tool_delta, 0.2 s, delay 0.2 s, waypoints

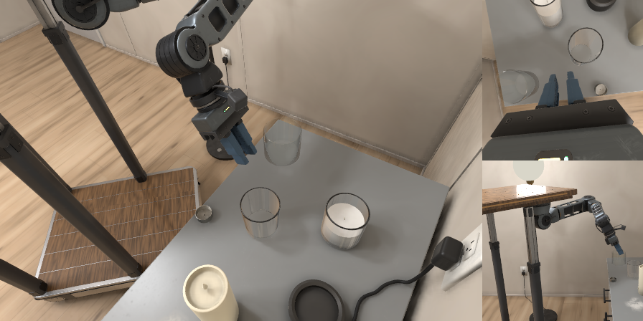R -36 456 397, 39 88 -26, -57 0 -82, 20. Camera 597, -7 77 64, 100 9 0

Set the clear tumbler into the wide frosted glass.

R520511485501500497540
